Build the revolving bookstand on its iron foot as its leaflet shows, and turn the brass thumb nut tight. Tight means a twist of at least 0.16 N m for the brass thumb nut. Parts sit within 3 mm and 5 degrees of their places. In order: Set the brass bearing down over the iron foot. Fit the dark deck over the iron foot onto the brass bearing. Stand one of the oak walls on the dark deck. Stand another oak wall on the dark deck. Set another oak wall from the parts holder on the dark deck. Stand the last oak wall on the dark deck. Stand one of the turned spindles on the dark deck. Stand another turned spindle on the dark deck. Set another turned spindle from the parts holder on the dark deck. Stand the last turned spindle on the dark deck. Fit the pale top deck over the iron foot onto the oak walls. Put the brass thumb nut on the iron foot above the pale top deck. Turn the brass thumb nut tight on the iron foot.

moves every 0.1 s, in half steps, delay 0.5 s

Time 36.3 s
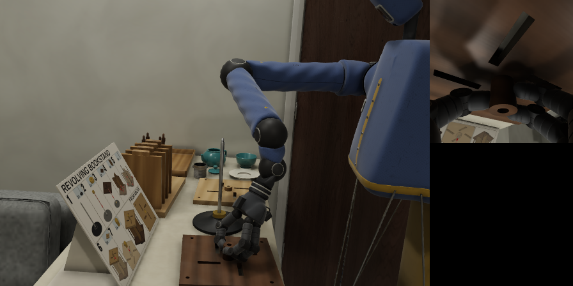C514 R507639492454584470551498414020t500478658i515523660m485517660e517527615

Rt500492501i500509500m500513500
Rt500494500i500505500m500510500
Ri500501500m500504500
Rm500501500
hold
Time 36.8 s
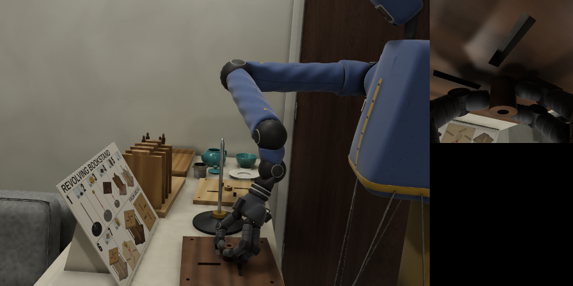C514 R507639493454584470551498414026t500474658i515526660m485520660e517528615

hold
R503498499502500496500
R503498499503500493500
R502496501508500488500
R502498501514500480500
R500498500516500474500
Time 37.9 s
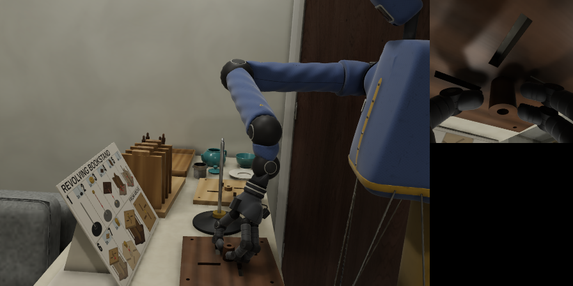C514 R508640493464590476551498414043t500466658i515532660m485532660e517528613

R502498501507500490500
R502496501
hold
hold
hold
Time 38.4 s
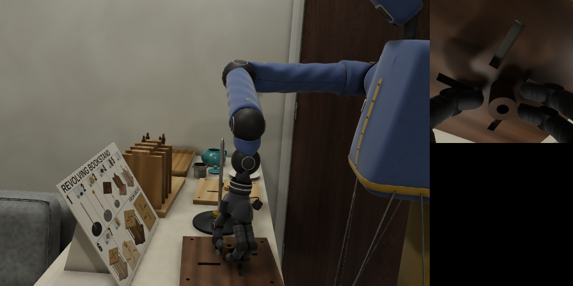C514 R509640493487599490550498414043t500466658i515532660m485532660e519528606

R504498502
R505500504501500503500t500505500i500495500m500496500
Rt500506500m500495500
Ri500495500m500495500
Rt500503500i500495500m500495500
Rt500502500i500495500m500495500
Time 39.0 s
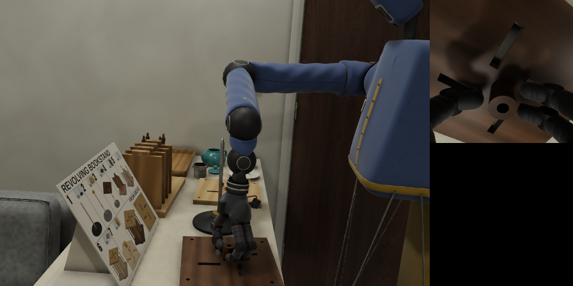C514 R509640493490599492550498414043t500467658i515532660m485532660e519528604

Rt500502500i500495500m500495500
Rt500503500i500495500m500495500
Rt500503500i500495500m500495500
Rt500504500i500495500m500495500
Rt500504500i500500499m500501500
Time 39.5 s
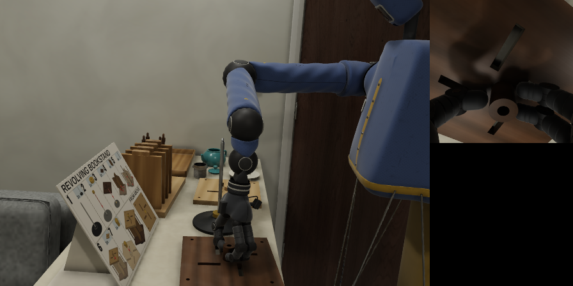C514 R509640494489599492550499414032t500472658i515527660m485526660e519528604

Rt500502499i500497498m500498499
Rt500508495i500492495m500493496
Rt500513492i500486493m500487493
Rt500514492i500484492m500486493
Rt500515492i500483493
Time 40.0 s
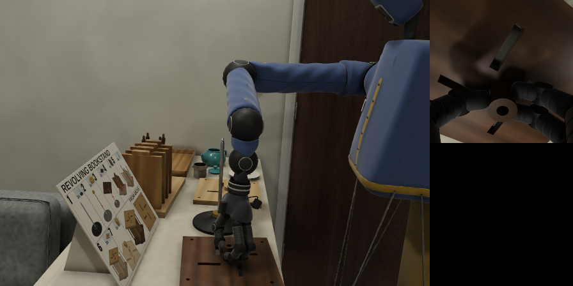C514 R509640494489599492550499414022t500476659i515521661m485521661e519528604

Rm500487494
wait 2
R502494501
R501484503
R502474501e500478500
R502464501
R504464500
R504472500
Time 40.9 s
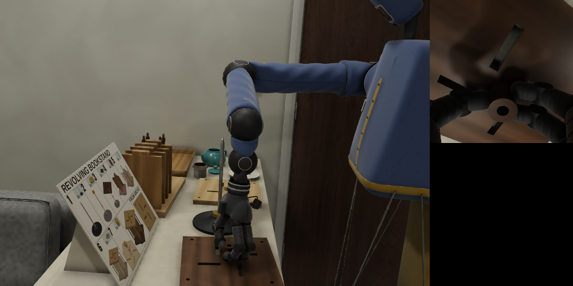C514 R509640494490599492550498414020t500478658i515521661m485519660e519528604

hold
hold
hold
R502472501i500484490e502466501
R503446503e505432498
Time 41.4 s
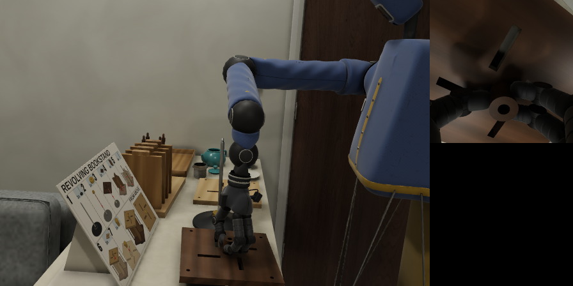C514 R509635494489599492550498414019t500478658i515520662m485518660e519524605

R503412503e507424499
R502388501e507428510
R502374501e508428510
R502368501501500498500e512426508
R502364501e515424507
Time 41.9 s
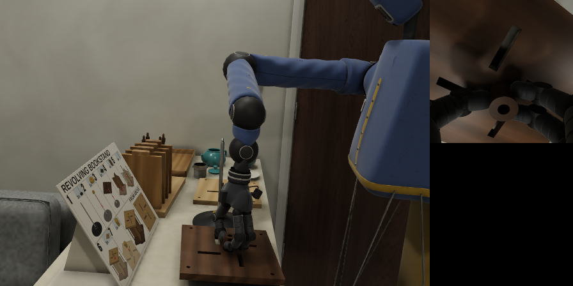C514 R509631494489599492550498414019t500478658i515520662m485519660e520520604

R502364501e516426508
R501366507e518424513
R498370519e520422518
R495386544501502498500e525406542
R494406570501504498500e522412567
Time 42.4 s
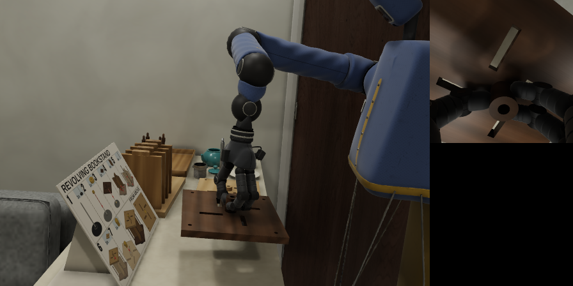C514 R509601494490599492551498414019t500478658i515520662m485518660e522500606

R491428597499508497500e524410591
R488452616500508496500e540394604
R487464628500508496500e544400610
R489468629500508496500t500514492i500483489e530442617
R489470629500508496500e516476622
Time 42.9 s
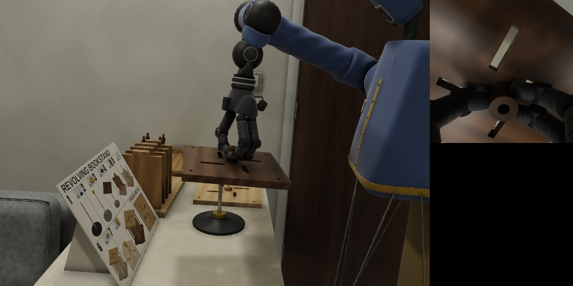C514 R509570500490599492550498413019t500478658i515520662m485519660e527477611

R487474628501508494500e529466613
R488478618501508494500e536462598
R491484600500508496500e528480588
R494504566e508504559
R496522533e494518528
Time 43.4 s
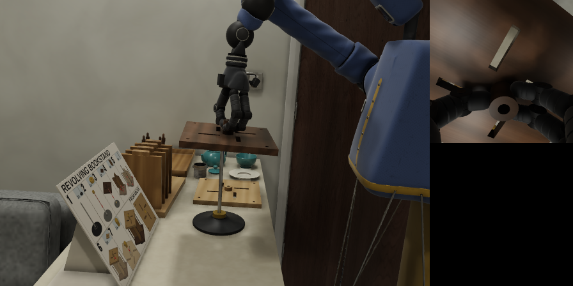C514 R506559531492599492544496410019t500478658i515520662m485518660e536454639

R498522508503502499500e490516507
R500506500e496508500
Re499502502
hold
hold
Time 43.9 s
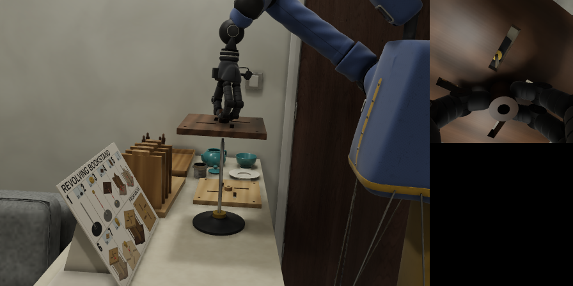C514 R503558557495600491538494408019t500478658i515520662m485518660e543449664

hold
R502496496
R503496493
hold
hold
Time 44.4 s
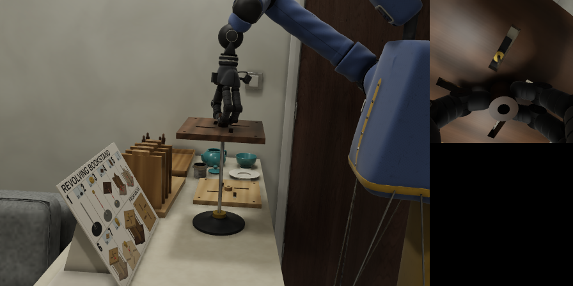C514 R503561558495600492537495407019t500478658i515520662m485518660e542451665

hold
hold
R501498498
R500502500498500499500
R502504501
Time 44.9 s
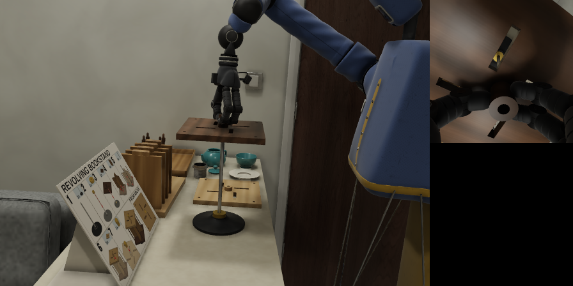C514 R503561557495600492537495407019t500478658i515520662m485518660e542451665

R502502501t500514493i500483488
R503502499
R503502499
R503504499
R501506498e497506503
R502506496e496506500
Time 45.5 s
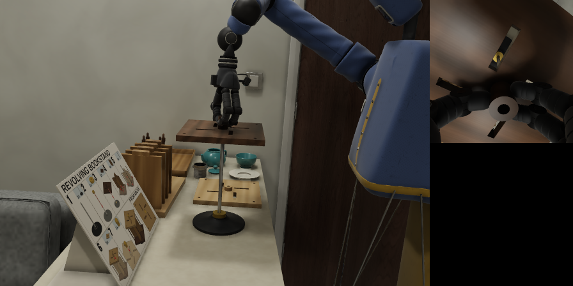C514 R503563558496600491537494407019t500478658i515520662m485518660e541453666

R503504497e496506500
R503504497e495508502
R503506499e495510502
R503506499e495508502
R503506499e496508500
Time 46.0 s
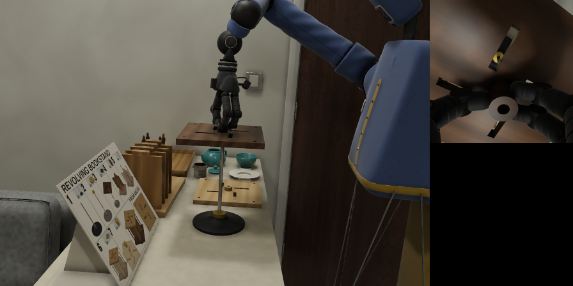C514 R503565558496600491537494407019t500478658i515520661m485518660e540454666

R503506499e496508500
R503504499e496508500
R501492498e497504501
R500490500e499502502
Re502498501
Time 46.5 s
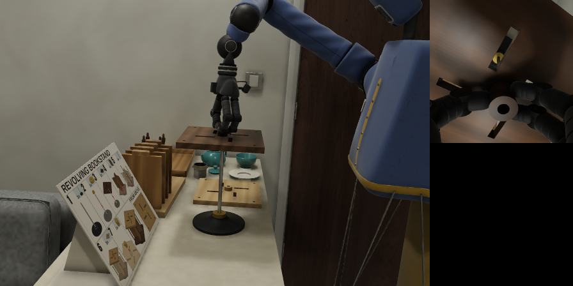C514 R503568558496600491537493407019t500478658i515520661m485518660e539456666

hold
R503494499
hold
hold
R502496496502502501500
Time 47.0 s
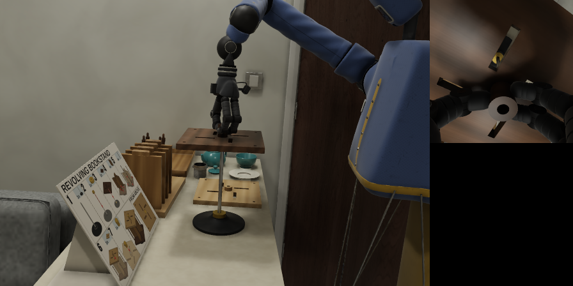C514 R503569558496600491537493407019t500477658i515520661m485518660e538457666

R502498496504504500500
R502500496
R502504496
R503506499
R503506499
R501504498
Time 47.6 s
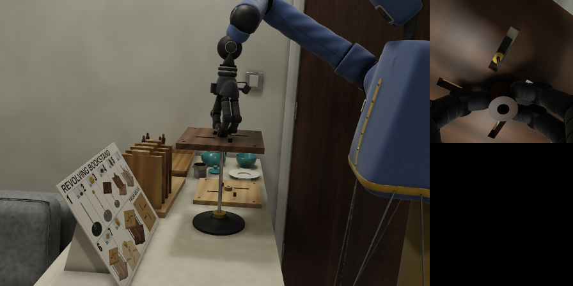C514 R503569558496600492536494407019t500477658i515520661m485518660e539456666

R501502498
hold
R501496498
hold
hold
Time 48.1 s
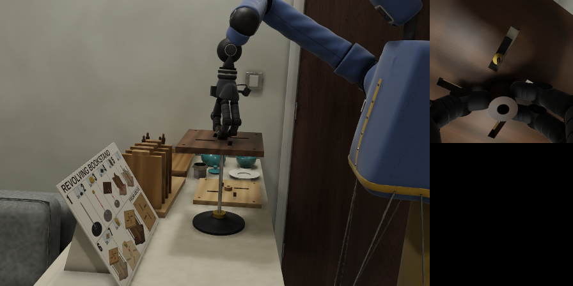C514 R503571557496600493536495407019t500477658i515520661m485518660e538457664

R503512499
R503530499
R503542499e485524495
R501544498500500504500e486524498
R503538499495500515500e491522514
R503530499491502524500e496520527
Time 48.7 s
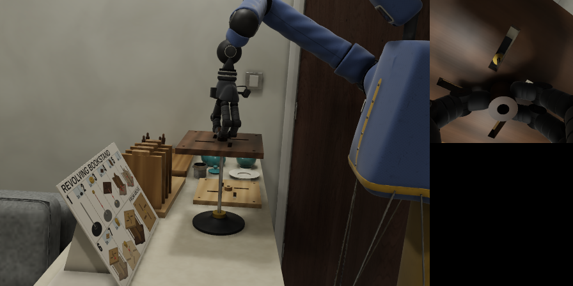C514 R503572557496600493536495407019t500477658i515520661m485518660e537458664

R503524499488502532500e498516532
R503528499486502535500e497518530
R501530498486502535500e495522524
R501530498487502534500e493526519
R500524500490500526500e491524514
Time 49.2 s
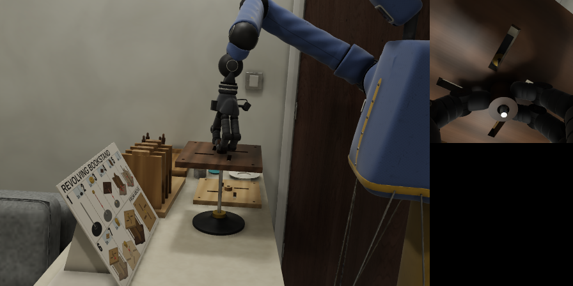C514 R503583557491599492536495407019t500478658i515520660m485518660e534463665

R500516500492500518500e494520508
R500506500495500511500e497512507
R498502499i500483493m500486491
hold
hold
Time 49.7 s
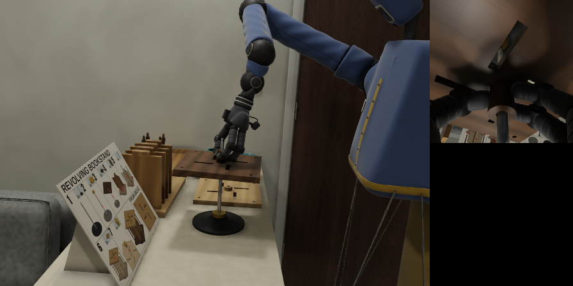C514 R503591557463591482535495407021t500477659i515521658m485519661e533468670

R501508498i500484494
R503524499
R503542497e485534495
R503554497e482542492
R503562497e479552493
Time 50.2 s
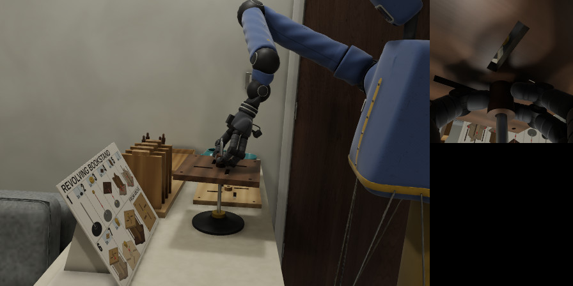C514 R503594557456587479536495407021t500476659i515520657m485519662e532470671

R503566497i500485495m500485490e477558494
R503570497e477560494
R503570497e478562494
R503564497e482558496
R503554497e485552493
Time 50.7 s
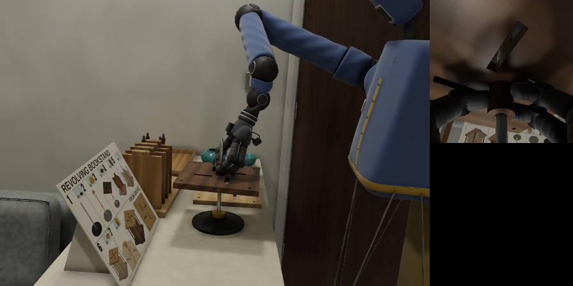C514 R503602557456587479536495407021t500476659i515520658m485519662e530475669

R503538497e490538498
R505526498e494528504
R503518497e496524505
R503516497i500486495m500484489e496522505
Re497514505
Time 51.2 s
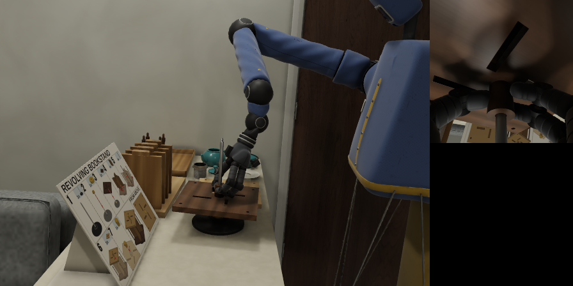C514 R503621557456587479536496407021t500476659i515520659m485519662e524490666

hold
hold
R503500499499496502500
R501504498499492502500t500513494i500490497m500488492
R501504498499492502500t500504498i500496499m500495497
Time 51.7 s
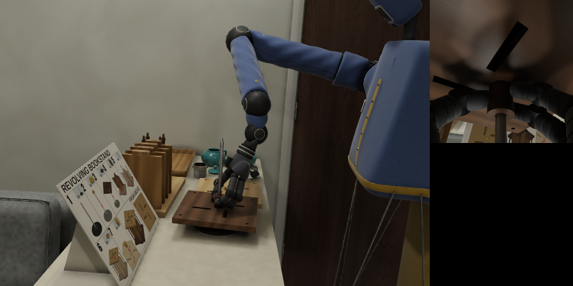C514 R503629557456587479536496407021t500476659i515520659m485519662e522496665

Rt500499500i500501500m500501500
Rt500498500i500502500m500502500
Rt500497500i500504500m500503500
R503500499499500502500t500496500i500505500m500503499
Rt500491500i500509501m500512498
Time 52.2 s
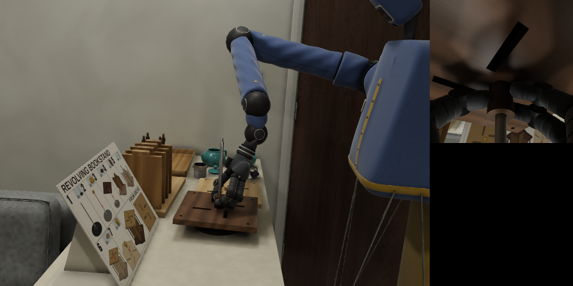C514 R503629557457587478538496408021t500476659i515520659m485519662e522497667

Rt500494499i500508501m500509498
Rt500497500i500508502
R502498496i500506501m500501499
Rt500501500
Ri500504501
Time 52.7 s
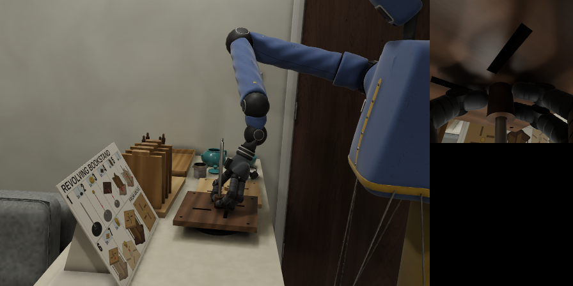C514 R503630557456587477540495408028t500472659i515523659m485523662e522498668

R504496500
R517488506501500498500i500502501e505486504
R531480510502500496500i500500501
R544468514506500492500i500498500
R547456517509500486500i500497499
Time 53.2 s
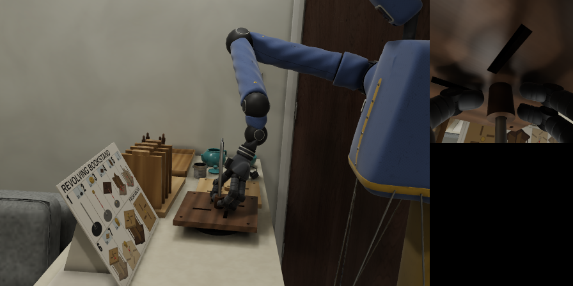C514 R503630557456587476540495408042t500467659i515532660m485531660e522498668

R547438517516500474500
R543426516522500466500e523420484
R535432510521500468500i500499500
R525450507516502474500
R514474504509502484500
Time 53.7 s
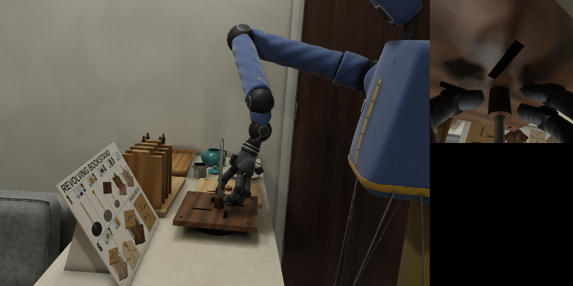C514 R509626559459588478540495408043t500467659i515534661m485531660e523493668

R504490500
hold
hold
Rm500500501
Rt500493507i500507507m500507507
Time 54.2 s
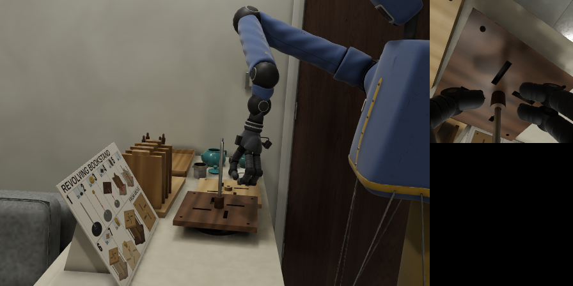C514 R520611563482598491539499408041t500467659i515531660m485531660e528476665

Rt500476517i500525517m500525517
Rt500456519i500546519m500545518
Rt500455512i500550511m500550511
Rt500464502i500535502
Rt500480498
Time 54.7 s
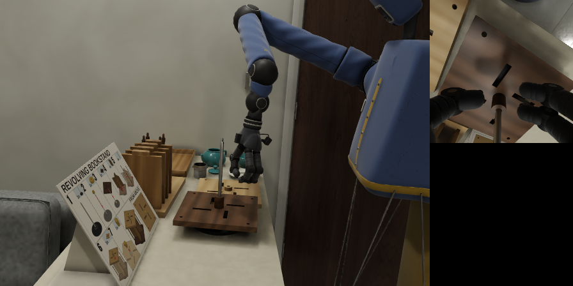C514 R520610564484598493538499408041t500467659i515531660m485531660e529475665

Ri500505499m500505499
hold
R501496498t500504500i500496500m500497500
R501486498t500512500i500488500m500488500
R501474498
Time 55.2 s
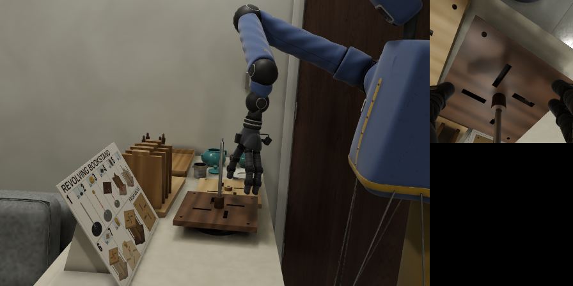C514 R520610564484598493538499408146t500417679i515585679m485586679e529475665

R503458499t500510499i500490499m500490499
R503444499t500508499i500489499m500490499e520462509
R501434498t500507500i500489500m500490500
R502432496t500506500i500488500m500489500
R501430498t500506500i500487500m500488500
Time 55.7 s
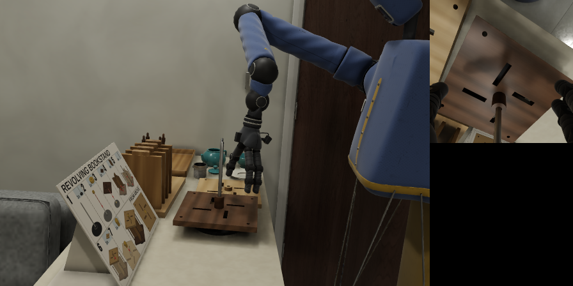C514 R520608564484598493538499408144t500416677i515582679m485582679e529475665

R499430497t500507500i500488500m500489500e527458513
R501430498t500508500i500488500m500489500
R502430496t500508500i500488500m500488500
R502432496t500509500i500488500m500488500
R501432498502500501500t500509500i500488500m500488500
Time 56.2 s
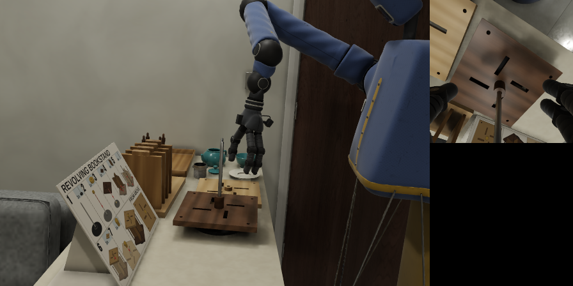C514 R520592564484598493539499408116t500428677i515565678m485567678e534465668

R499432497t500509500i500488500m500488500e528462506
R493432497t500509500i500488500m500488500e528464506
R478438499501504498500t500509500i500488500m500488500e521474507
R464448501502506496500t500511500i500488500m500488500e514484504
R450468503502508496500t500512500i500488500m500487500e503496499
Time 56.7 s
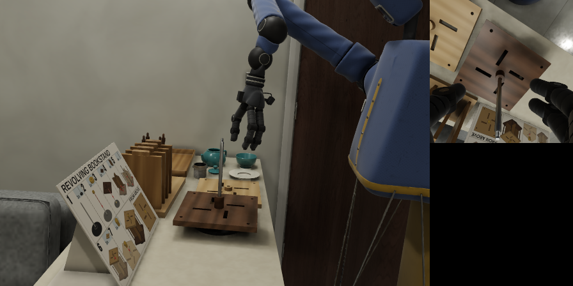C514 R520574564484598493539499408087t500439677i515547678m485550678e542454671

R439488503502512496500t500512500i500495500m500489500e492508494
R435504503500512496500t500512500i500495500m500494500e484518491
R436514501500512496500t500513500i500497500m500496500
R438520505501512498500t500513500
R438522505501512498500t500506498i500494498m500494498
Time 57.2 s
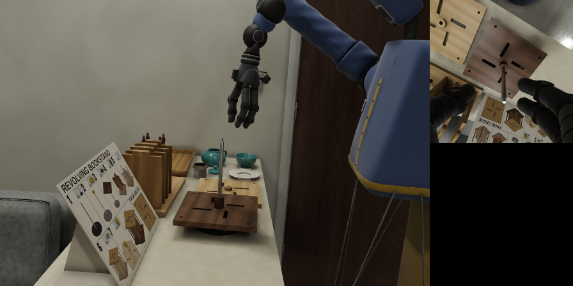C514 R514558565485599494536499407055t500454677i515530678m485532678e548445672

R439520503501510498500t500503500i500499500m500499500
R437520502501510498500t500502500e480522482
R437520502501512498500i500502501m500502501e481522480
R438520505499512497500e480526482
R438522505499512497500m500501500
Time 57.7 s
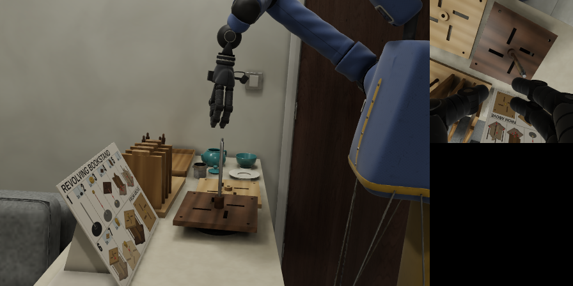C514 R496561567489599495525498403028t500473677i515523678m485523678e544449670

R438522505501510498500
R437520502501510498500
R437520502498512499500
R438522505499512497500e479530473
R438520505501512498500e480526467
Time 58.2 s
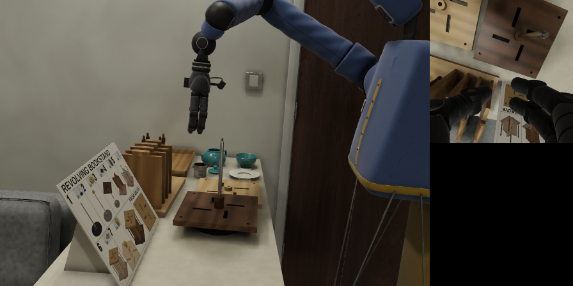C514 R479567569493600496515497401025t500475677i515522678m485522678e539455665

R437520504501512498500e480530467
R439522503499510497500e478536466
R438520505498510499500e479536464
R438520505498512499500
R441518504501512498500
